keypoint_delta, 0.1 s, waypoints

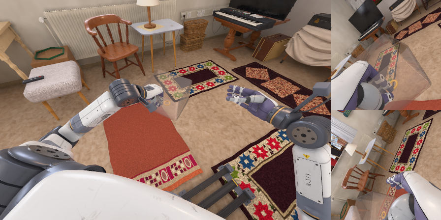R 241 304 336, -88 9 47, 47 31 83, 96, tips 15 -12 123, 21 106 124, 4 106 125, -13 107 122, -28 104 102. L -29 428 401, 17 97 20, -60 26 -76, 0, tips 16 -38 124, 22 -51 126, 3 -49 125, -12 -47 122, -27 -48 109. Head 22 50. Camera 1188, 0 77 64, 100 0 0

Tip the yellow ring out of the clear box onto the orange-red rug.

R500529501500501498499501498 L500529500500500500499500500t500471486i497519491m501507496r501505498l501500500 E502501
